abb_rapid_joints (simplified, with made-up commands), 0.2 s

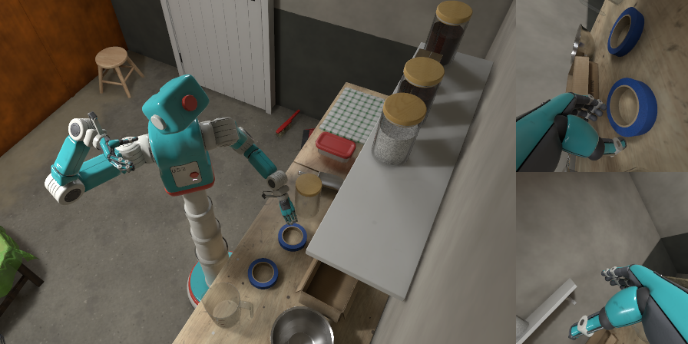R joints 104 57 -21 126 -89 80 -44, 221 -97 683, 26 97 -1, 96 -26 -9, 63, tips 10 -8 81, 14 69 82, 3 70 83, -8 70 80, -19 69 68. L joints -35 14 30 103 44 -36 -45, 176 329 84, 8 25 -96, -99 10 -5, 39, tips 10 -6 82, 14 -56 83, 3 -55 83, -8 -55 80, -19 -58 72. Torso joints 584. Camera 932 74 1443, -59 12 -80, 25 97 -5
T_ROB_R: MoveAbsJ [103.6,57.3,-20.9,126.2,-89.2,80.5,-44.0], v10, fine, tool0;
T_ROB_R: g_MoveTo 63.4;
T_ROB_R: Set_thumb [9.8,-7.6,81.3];
T_ROB_R: Set_index [13.9,69.4,82.1];
T_ROB_R: Set_middle [2.6,69.8,82.7];
T_ROB_R: Set_ring [-8.3,70.1,80.3];
T_ROB_R: Set_little [-18.6,68.6,67.6];
T_ROB_L: MoveAbsJ [-35.2,14.4,30.0,102.5,44.3,-36.0,-45.1], v10, fine, tool0;
T_ROB_L: g_MoveTo 38.8;
T_ROB_L: Set_thumb [10.1,-6.4,82.3];
T_ROB_L: Set_index [13.8,-55.7,83.1];
T_ROB_L: Set_middle [2.7,-54.6,82.8];
T_ROB_L: Set_ring [-8.2,-54.8,80.4];
T_ROB_L: Set_little [-18.6,-58.1,72.2];
Set_torso [583.7];

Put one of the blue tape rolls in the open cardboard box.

T_ROB_L: MoveAbsJ [-33.6,15.2,27.8,97.0,46.2,-32.0,-47.8], v150, fine, tool0;
T_ROB_L: g_MoveTo 29.0;
T_ROB_L: Set_thumb [11.0,-19.4,80.3];
T_ROB_L: Set_index [13.8,-48.7,82.1];
T_ROB_L: Set_middle [2.7,-52.6,81.8];
T_ROB_L: Set_ring [-8.2,-53.4,80.3];
T_ROB_L: Set_little [-18.6,-54.5,72.0];
